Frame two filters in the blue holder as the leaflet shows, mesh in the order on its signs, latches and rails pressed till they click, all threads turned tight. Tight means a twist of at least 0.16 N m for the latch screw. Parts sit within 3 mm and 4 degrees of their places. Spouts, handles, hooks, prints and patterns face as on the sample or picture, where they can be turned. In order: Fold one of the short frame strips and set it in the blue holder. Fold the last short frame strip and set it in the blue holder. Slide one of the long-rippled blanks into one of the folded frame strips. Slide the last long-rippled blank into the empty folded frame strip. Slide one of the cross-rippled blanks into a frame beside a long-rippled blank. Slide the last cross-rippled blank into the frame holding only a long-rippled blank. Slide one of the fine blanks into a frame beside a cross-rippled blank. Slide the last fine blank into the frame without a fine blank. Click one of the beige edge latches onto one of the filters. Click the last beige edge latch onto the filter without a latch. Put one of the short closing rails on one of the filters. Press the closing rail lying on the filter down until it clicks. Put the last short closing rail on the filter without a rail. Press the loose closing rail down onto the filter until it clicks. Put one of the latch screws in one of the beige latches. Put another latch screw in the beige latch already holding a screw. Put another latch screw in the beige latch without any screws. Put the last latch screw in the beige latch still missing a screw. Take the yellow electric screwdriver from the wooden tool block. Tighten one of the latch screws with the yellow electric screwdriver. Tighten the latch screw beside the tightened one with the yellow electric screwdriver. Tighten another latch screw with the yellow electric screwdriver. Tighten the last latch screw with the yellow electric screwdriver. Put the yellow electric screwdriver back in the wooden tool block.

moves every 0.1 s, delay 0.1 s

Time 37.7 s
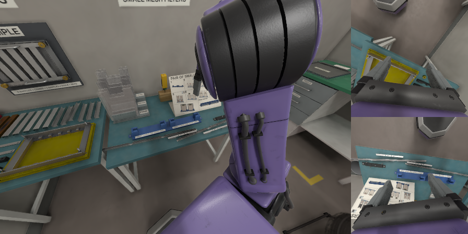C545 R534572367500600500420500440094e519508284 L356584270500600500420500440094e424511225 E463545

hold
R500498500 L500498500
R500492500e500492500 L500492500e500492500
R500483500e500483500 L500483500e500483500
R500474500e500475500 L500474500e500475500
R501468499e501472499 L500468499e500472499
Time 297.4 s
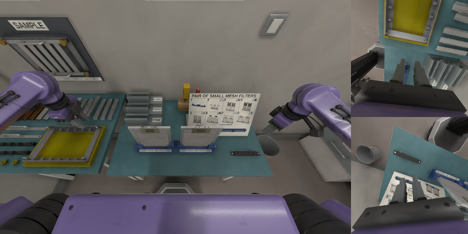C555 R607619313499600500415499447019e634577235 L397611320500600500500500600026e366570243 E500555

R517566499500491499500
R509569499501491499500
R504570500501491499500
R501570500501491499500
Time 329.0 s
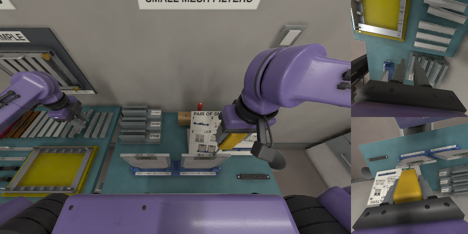C555 R539580287500600501400500499046e618531260 L397611320500600500500500600026e366570243 E500555

hold
R500504500
hold
R500504499
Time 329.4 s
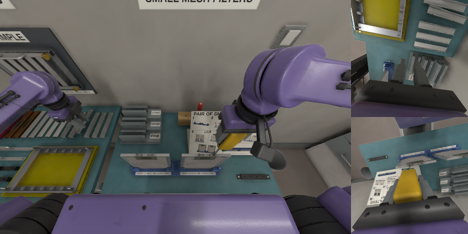C555 R539580287500600500400500499046e618531260 L397611320500600500500500600026e366570243 E500555

R500504499
hold
R500504500
hold
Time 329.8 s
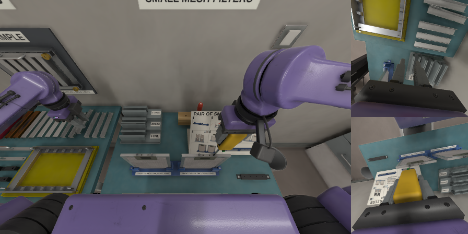C555 R539580287500600501400500499046e618531260 L397611320500600500500500600026e366570243 E500555

R500505500
hold
hold
hold
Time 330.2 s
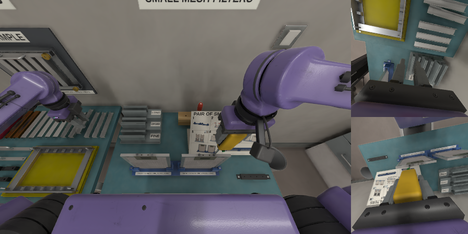C555 R539580287500600501400500499046e618531260 L397611320500600500500500600026e366570243 E500555

hold
R500504500
R500504500
hold
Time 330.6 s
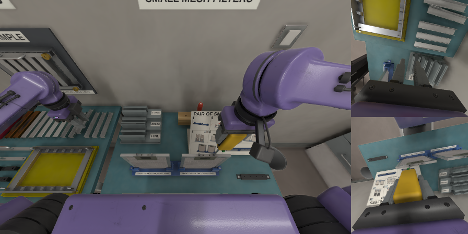C555 R539581287500600500400500499046e618531260 L397611320500600500500500600026e366570243 E500555

R500505500
hold
hold
hold
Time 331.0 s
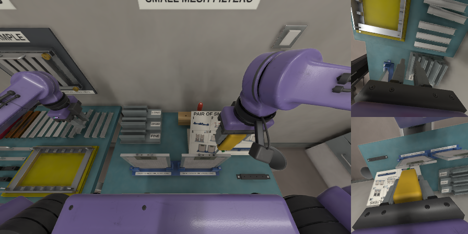C555 R539581287500600501400500499046e618531260 L397611320500600500500500600026e366570243 E500555

hold
R500505500
hold
hold
